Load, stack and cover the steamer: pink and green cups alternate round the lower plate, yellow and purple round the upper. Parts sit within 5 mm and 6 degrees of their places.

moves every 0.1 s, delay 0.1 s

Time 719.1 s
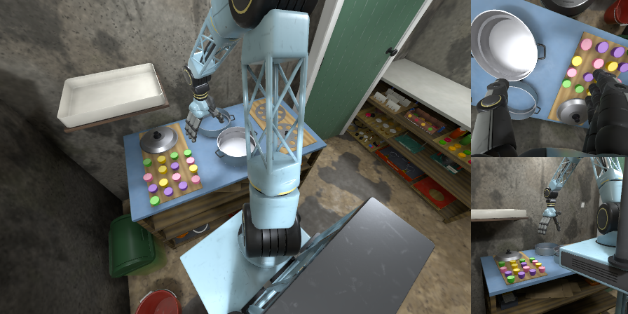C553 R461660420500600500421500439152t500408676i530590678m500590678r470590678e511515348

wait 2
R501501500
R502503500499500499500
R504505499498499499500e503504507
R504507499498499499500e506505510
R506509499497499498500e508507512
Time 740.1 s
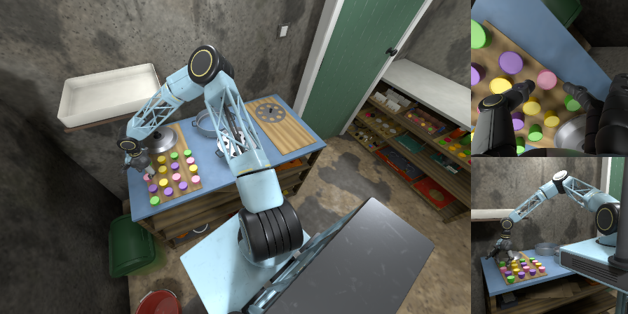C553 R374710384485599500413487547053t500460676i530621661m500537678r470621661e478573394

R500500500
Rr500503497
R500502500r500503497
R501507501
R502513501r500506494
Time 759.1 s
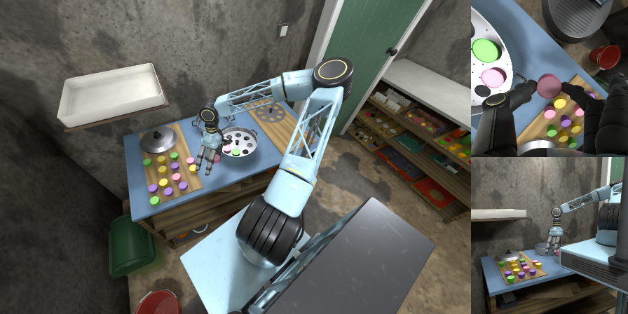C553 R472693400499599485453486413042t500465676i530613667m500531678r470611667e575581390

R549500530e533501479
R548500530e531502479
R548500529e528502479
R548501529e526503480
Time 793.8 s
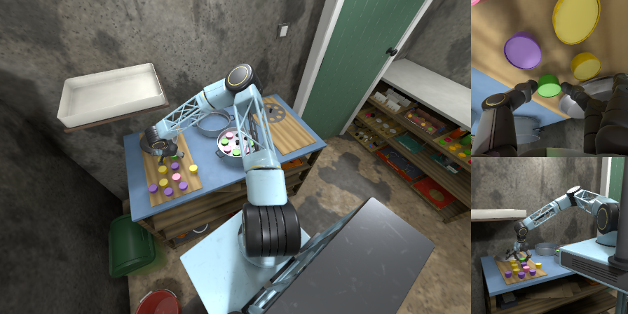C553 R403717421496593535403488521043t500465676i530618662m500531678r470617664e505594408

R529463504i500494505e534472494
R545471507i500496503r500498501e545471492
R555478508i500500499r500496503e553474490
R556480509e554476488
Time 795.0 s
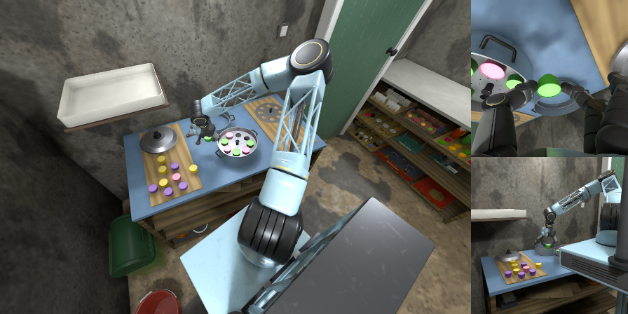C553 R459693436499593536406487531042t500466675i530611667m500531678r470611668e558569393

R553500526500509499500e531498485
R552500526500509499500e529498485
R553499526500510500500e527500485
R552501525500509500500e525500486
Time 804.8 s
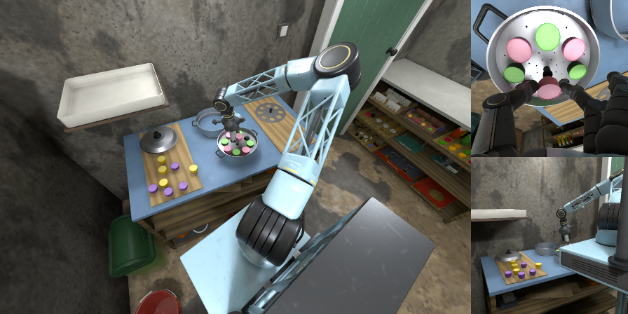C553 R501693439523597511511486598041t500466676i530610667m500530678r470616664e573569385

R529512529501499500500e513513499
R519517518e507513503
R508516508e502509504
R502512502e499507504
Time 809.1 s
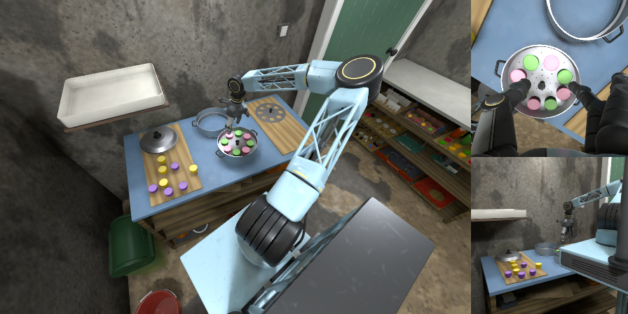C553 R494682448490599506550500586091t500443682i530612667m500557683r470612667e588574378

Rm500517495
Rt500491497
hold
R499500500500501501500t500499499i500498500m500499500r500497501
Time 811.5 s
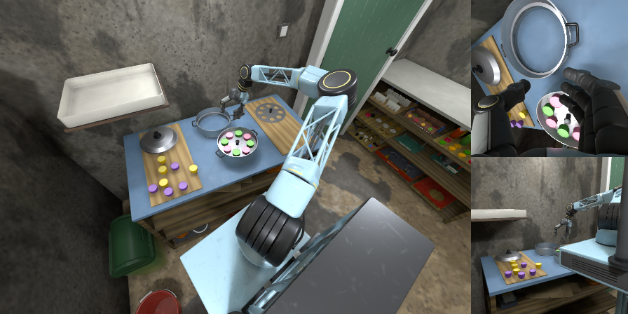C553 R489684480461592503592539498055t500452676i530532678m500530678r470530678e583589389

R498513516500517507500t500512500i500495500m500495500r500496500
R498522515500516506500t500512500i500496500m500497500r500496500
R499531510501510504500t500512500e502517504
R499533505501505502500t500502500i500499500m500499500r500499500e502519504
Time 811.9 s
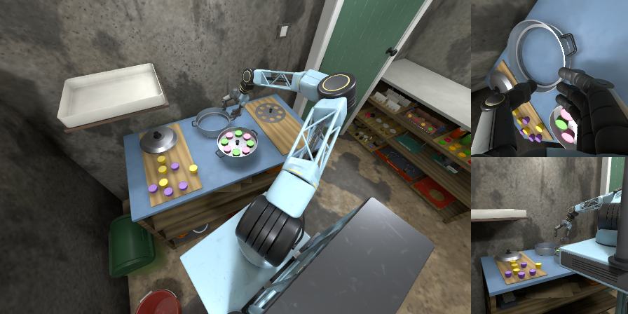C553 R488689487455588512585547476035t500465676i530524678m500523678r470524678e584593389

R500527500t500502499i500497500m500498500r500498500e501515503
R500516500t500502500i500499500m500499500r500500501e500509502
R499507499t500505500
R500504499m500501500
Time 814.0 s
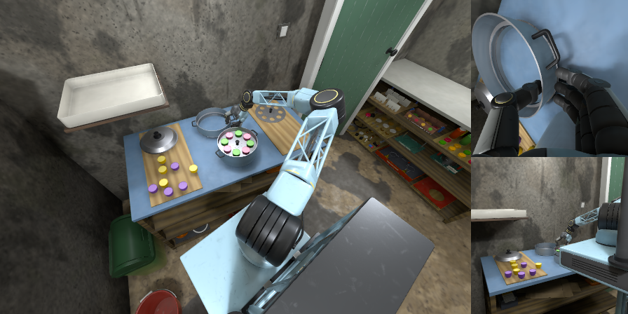C553 R488717488453587515583549472016t500479676i530518678m500519678r470519678e584609392

Rt500505498i500498499m500498499r500498499
Rt500502500i500498500m500498500r500498500
Rt500504500i500496500m500495500r500495500
Rt500503501
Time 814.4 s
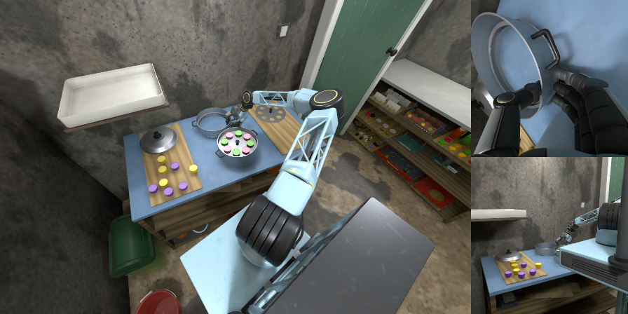C553 R488717488454587515583549472010t500483675i530515678m500516678r470517678e584609393

Rt500504500i500496500m500495500r500495500
Rt500504500i500496500m500495500r500495500
Rt500499500i500496500m500499500r500495500
Rt500499500i500496500r500495500
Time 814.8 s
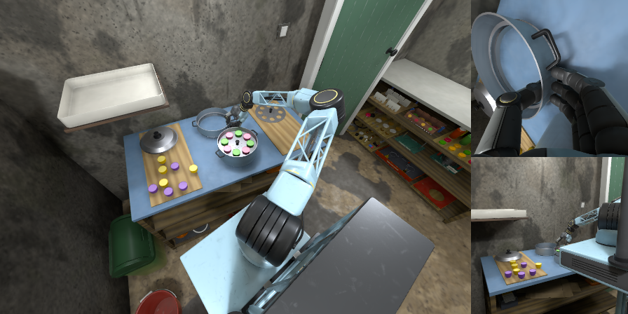C553 R488717488454587515583549472004t500485676i530511678m500513679r470511678e584609393

Rt500503499i500500499m500497499r500499500
Rt500509497i500498499m500495498r500498499
Rt500514494i500497498m500493497r500497497
Ri500496498m500492497r500495497
Rt500512495i500495498
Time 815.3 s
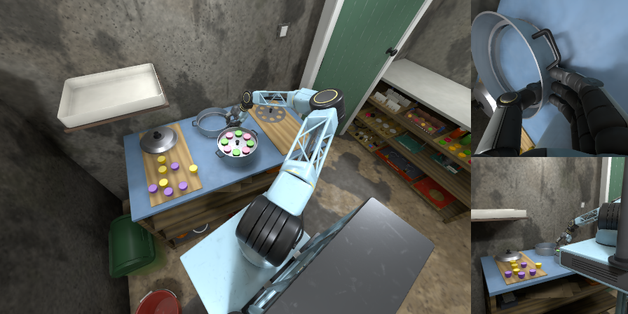C553 R488717488454587515583549472003t500487676i530509677m500513678r470509678e584609393

R500497500
R500491500
R500482500
R499473500e504487495
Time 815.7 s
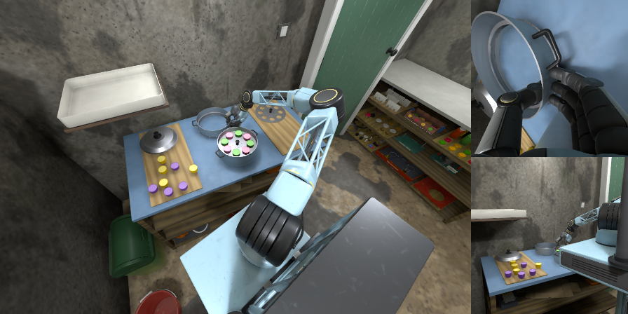C553 R488716488454588515583548472002t500487675i530509677m500513678r470509677e583608392

R500463499e504481494
R500454499e504477493
R500448498e505473490
R501447498e506474489
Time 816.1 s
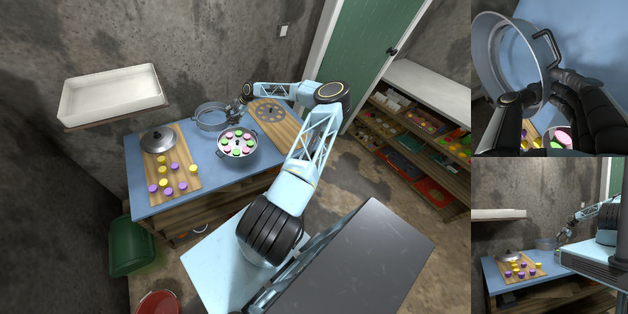C553 R488702487454588515583548472002t500487675i530509677m500513678r470509677e584599390

R508451492500497501500e511477486
R517458482500494501500e520482480
R526471472500491501500e528490476
R532486466500490501500e533497473
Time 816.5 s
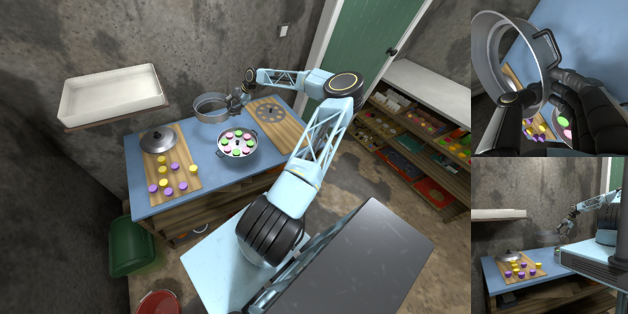C553 R492682484454588514584548476002t500488675i530509677m500513678r470509677e589589384

R535497462500489501500e535503472
R536501461499488501500e536509471
R536502461499488501500e534511471
R536503461499488501500e532510470
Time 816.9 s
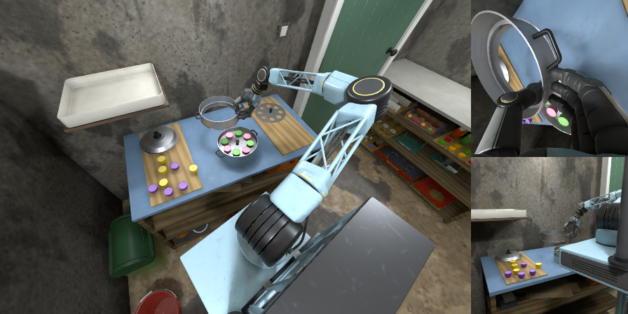C553 R505678469453588507587548488002t500487675i530509677m500513678r470509677e602588373

R536503461499488501500i500494498m500491497r500497499e530509469
R536502461499487501500e528508469
R533502464499488501500e525508471
R529502469499490501500e521508475
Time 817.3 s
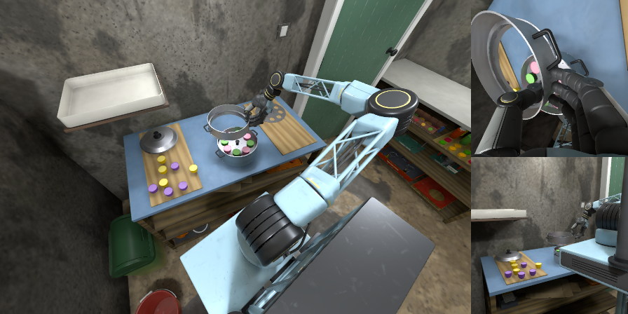C553 R520679453452588499588548503002t500487675i530509677m500513678r470509677e614590360

R521502476499493501500e515507481
R514502485499495501500
R507501492
R503500496
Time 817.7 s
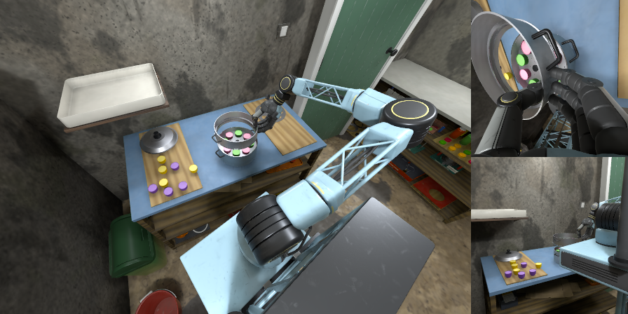C553 R529679443452588494587548512002t500487675i530508677m500512678r470509677e620591352

R501500498500499501500
hold
hold
hold
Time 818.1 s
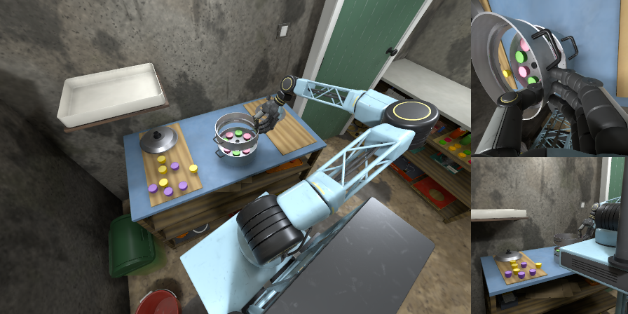C553 R530679442452587493586549513002t500487676i530508677m500512678r470509677e621592351

hold
R501505500
R501512500499500500500
R501518501e500509505
R501520501500500499500e500510505
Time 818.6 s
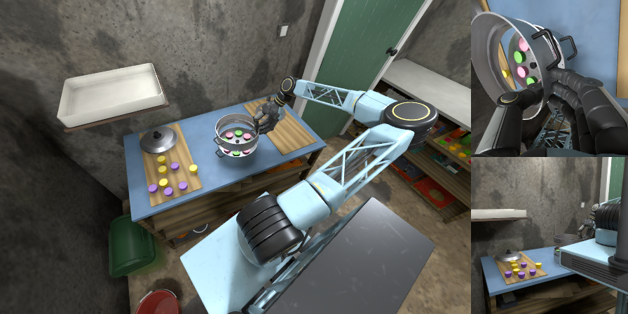C553 R530682442452588493587548513002t500487676i530508677m500512678r470509677e621592351

R502517501e501510503
R501513500e500508503
R500509500e500506502
R500508499i500494497r500498500e501506501
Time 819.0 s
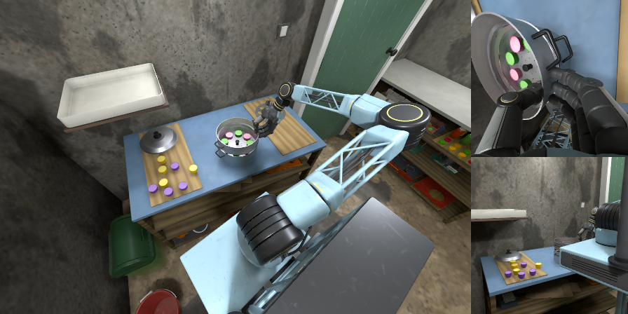C553 R531689443453588493587547513002t500487676i530508677m500512678r470509677e621596353

R500507500e501505501
R500507500500500500500t500509497i500495498m500493498e501505501
Rt500503499i500499499m500498499r500499499
Rt500499500i500501500m500501500r500500499
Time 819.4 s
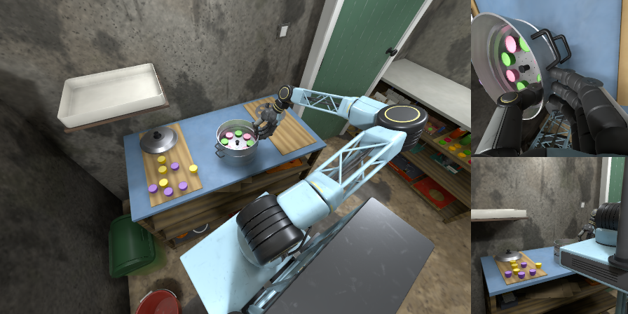C553 R531693443454588493587547513002t500487676i530508677m500512679r470509678e621598354

Rr500501500
Ri500502501m500501500r500501500
Rt500499499i500502500m500501500r500502500
Rt500497500i500504501m500503500r500504500
Rt500496500i500504500m500505500r500504500
Rt500496500m500504500
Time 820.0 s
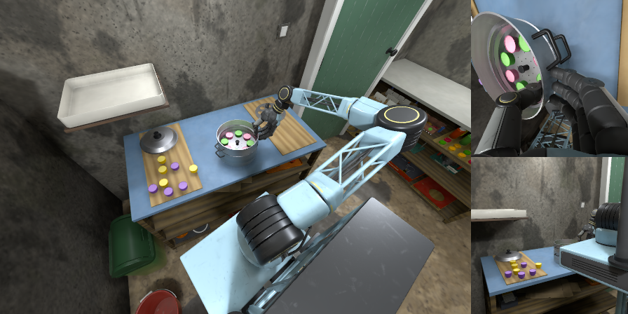C553 R531693443454588493587547513007t500485676i530511677m500515679r470511677e621598354

Rt500498499i500504500m500501499r500503500
Rt500499500
R500495500t500496500i500506500m500502499r500505500
R499487500t500493500i500509500m500506500r500508500
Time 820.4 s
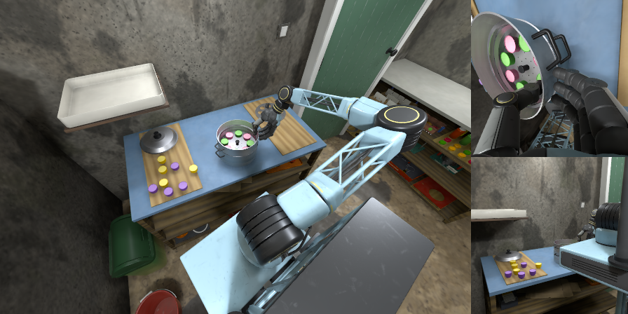C553 R531693443453588492587547513013t500482675i530515678m500517678r470515677e621598354

R499477500t500490500i500510500m500509500r500510500
R498471499e498485496
R493470499502501496500r500505501e494475497
R485472499504502492500e486463501
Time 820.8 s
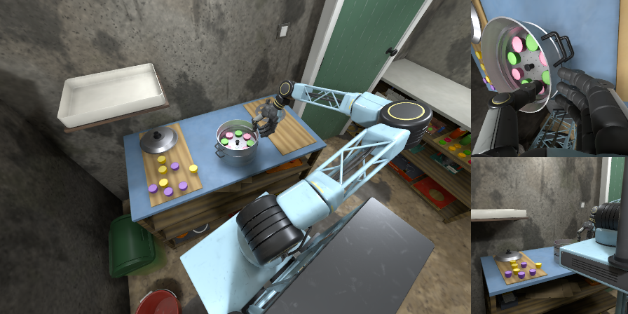C553 R530685443454588493587547513028t500474676i530524678m500525678r470524677e620593353

R475477500506504488500e476451506
R470483500507505486500e467446510
R469486500508505484500e460443512
R468486500508505484500e453442513
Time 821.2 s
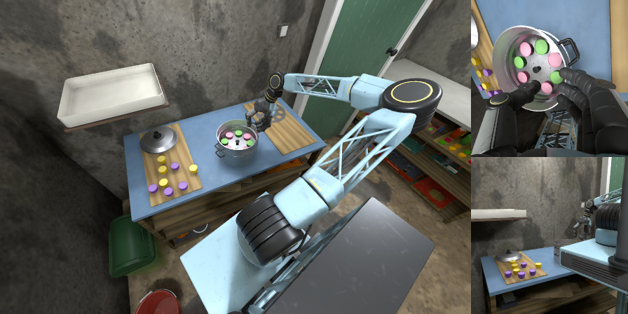C553 R522675443467594501594532511032t500471676i530526678m500526678r470527678e612575354

R468486500508506484500e447445514
R469486500507506484500e443450514
R471487500506506485500e443457513
R474489500506506486500e448466512
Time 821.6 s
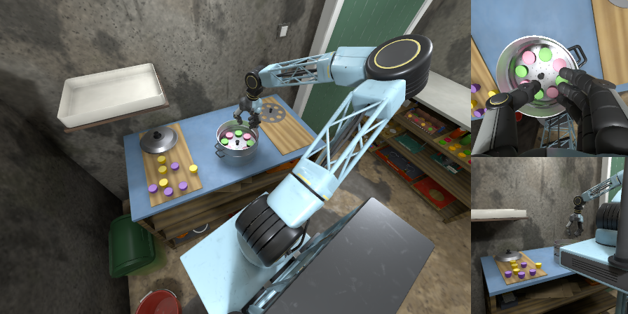C553 R510670443490599513599509506032t500471676i530526678m500526678r470527678e591553360

R482492501504504490500e462478508
R489494500503503494500e476487505
R495497500501501497500e488494502
hold
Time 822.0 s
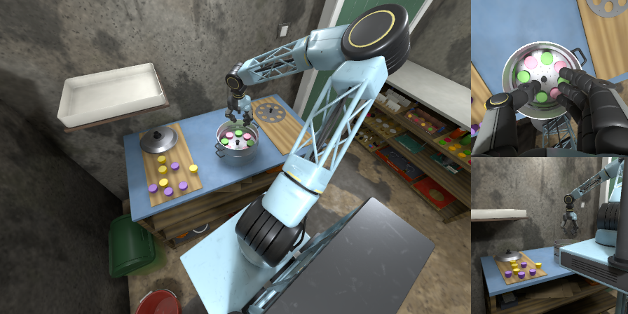C553 R502667444505598519600495499032t500471676i530526678m500526678r470527678e575543364

R499500500500500499500
hold
hold
hold
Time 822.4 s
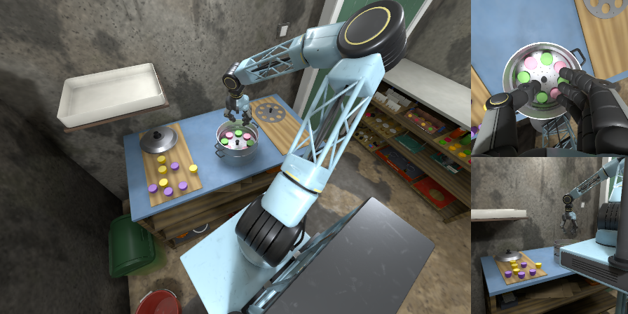C553 R501666444507598520600493499032t500471676i530526678m500526678r470527678e573542364

R504501505
R509501511
R518502523500499500500e511512505
R525503532500498500500e515518508
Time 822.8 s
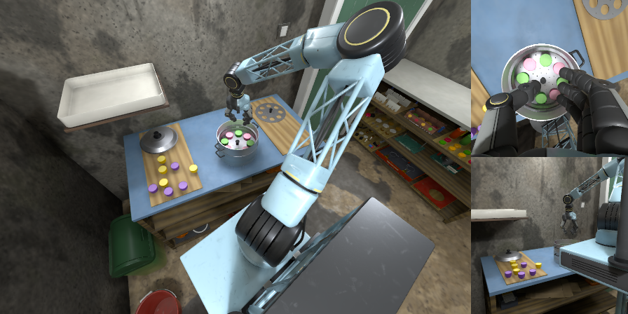C553 R503667446507598520600493499032t500471676i530526678m500526678r470527678e573542365

R531504540500498501500e517522510
R533504544500498501500e515523510
R536504545501497500500e513524511
R537505545e511525512
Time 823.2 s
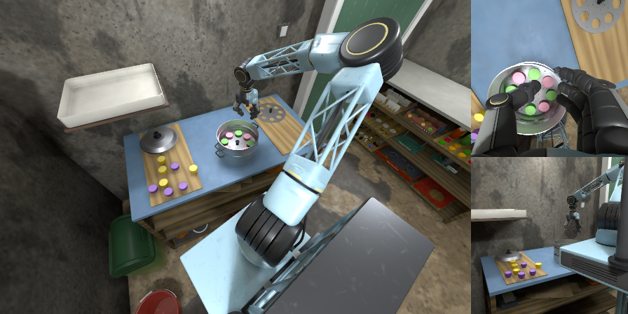C553 R515668461506598519600494502032t500471676i530526678m500526678r470527678e580551368

R536506545501498500500e510526513
R535507545501497500500e508527515
R534510544e506529516
R534514544501498499500e503530517
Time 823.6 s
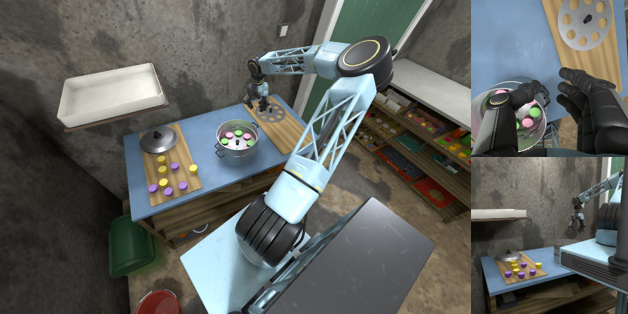C553 R530671479505598519600494506032t500471676i530526678m500526678r470527678e584562374

R533519543501498499500e501533519
R532522542501498499500e500535519
R531526540501498500500e498537519
R529530539501498500500e496540519
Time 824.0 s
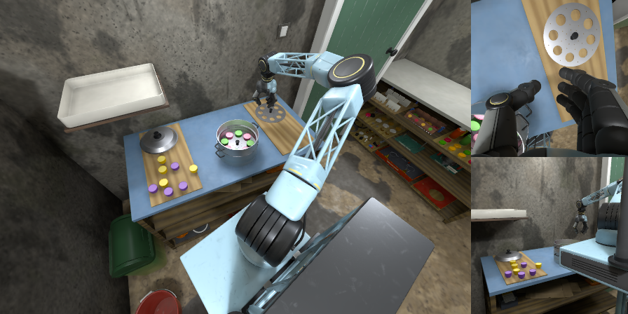C553 R544678497505598519599493509032t500471676i530526678m500526678r470527678e585577382

R528534537502498499500e494540519
R526538534502498499500e491541520
R523541532e488542519
R521542529501498500500e486544519
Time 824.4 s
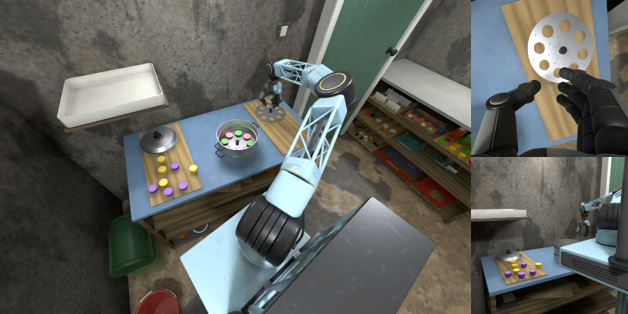C553 R556692512504598519599494512032t500471676i530526678m500526678r470527678e582594390

R518540524e487541515
R514534519
R508523513502500499500
R504513509
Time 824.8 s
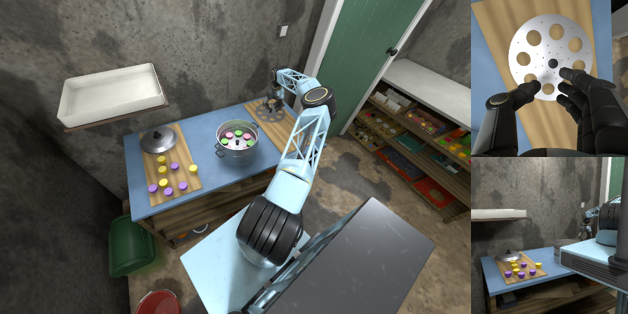C553 R564708521503598519599494514032t500471676i530526678m500526678r470527678e576611397

R502506504
R500503502
hold
hold
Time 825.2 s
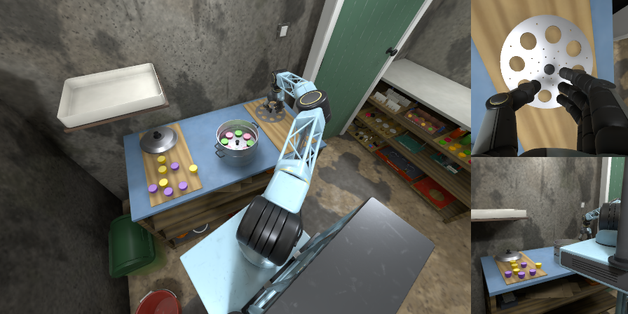C553 R565712524504598520599493513032t500471676i530526678m500526678r470527678e574615399

R500499500
hold
R500500501
R499502503
R498506507
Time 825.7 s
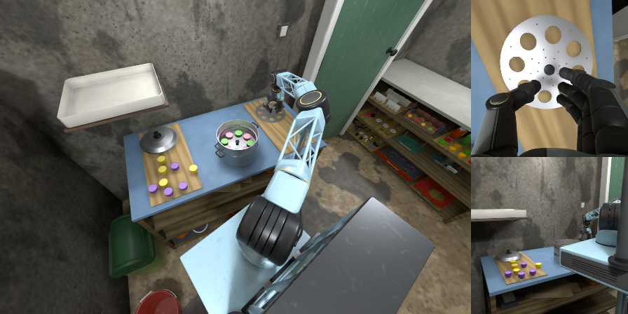C553 R565712524504598521599493513032t500471676i530526678m500526678r470527678e574615399

R498510512
R498513515
R497513513
R498512509
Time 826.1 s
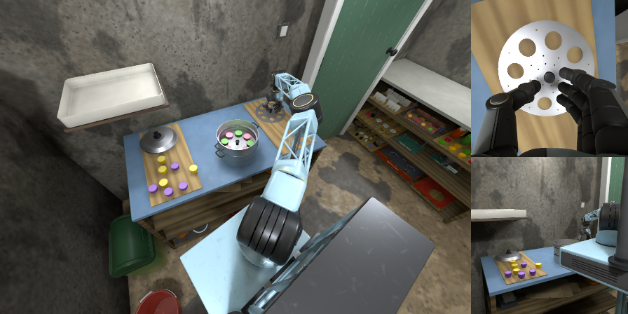C553 R565716528504598520599493513032t500471676i530526678m500526678r470527678e567621402

R500509506
R500508504
hold
R500501501
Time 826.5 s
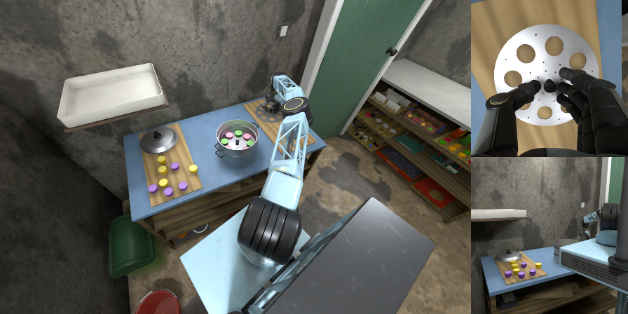C553 R564721531504598520599493513032t500471676i530526678m500526678r470527678e561626404

hold
Rt500501500i500499500m500499500r500498499
Rt500505500i500496500m500495500r500494499
Rt500508500i500492500m500492500r500491500
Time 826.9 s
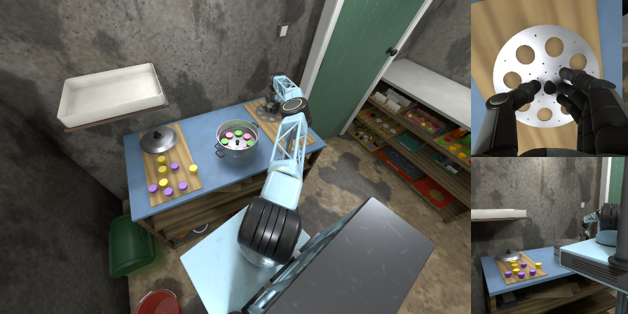C553 R564721532504598520599493513031t500472676i530526678m500526678r470526678e561627405

Rt500511500i500490500m500489500r500489500
Rt500501500i500501500m500499500r500501500
Rt500503499i500501500m500499500r500501500
Rt500505497i500500499m500497498r500501499
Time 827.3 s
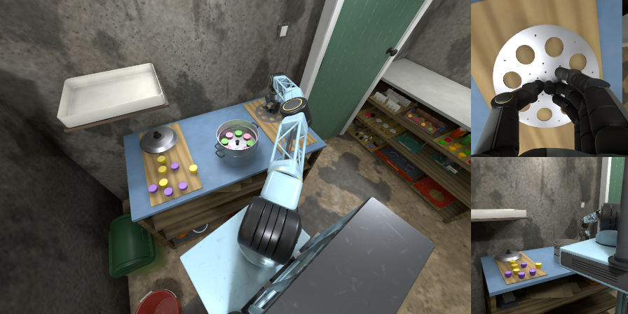C553 R564721532504598520599493513020t500478676i530519678m500521679r470519678e561627405

Rt500506497r500498499
R500498499t500507498i500496499m500495498r500496499
R499493499t500505499
R499486499m500494498r500498500
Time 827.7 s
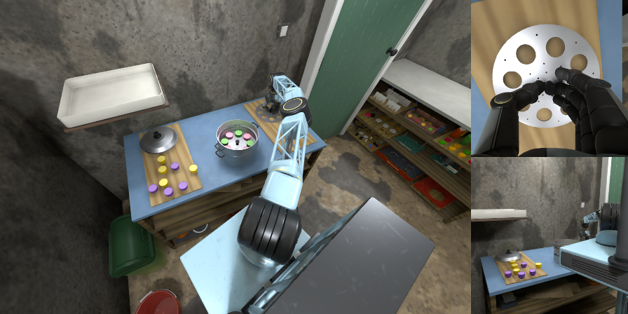C553 R564721531504598520599493513017t500480674i530518677m500521678r470518677e561627404

R496475494r500499500
R492465487i500499500m500494498r500499500e525466489
R488457480t500504499e530458485
R485453477500501500500e527454483
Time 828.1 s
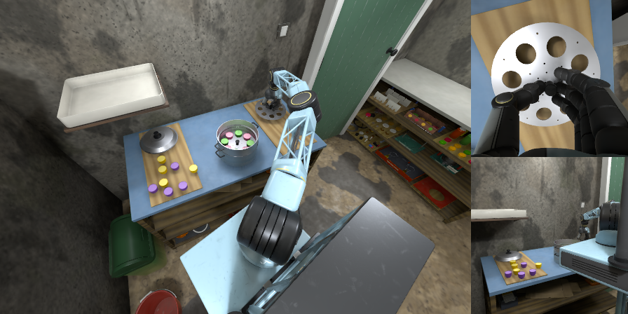C553 R562710528505598521599493513015t500481675i530516677m500520678r470516677e567618402

R483451475e522451482
R482452473499501501500i500499500m500493498r500499500e518454481
R480455470499501501500e515455481
R478460467499502501500e514458480
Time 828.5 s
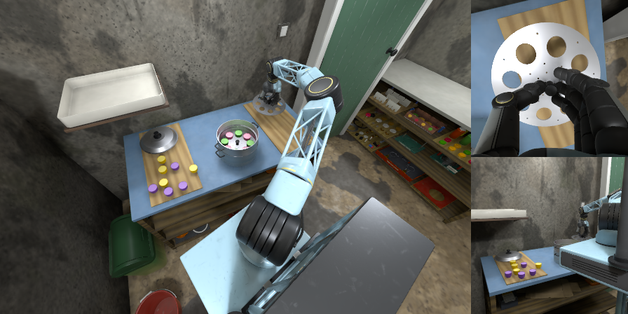C553 R555690518505598522599493512015t500482675i530516677m500520678r470515677e577598395

R474466462e512459479
R472472459499502501500e510461479
R470480456498502500500e507464479
R469487454498502500500e505467480
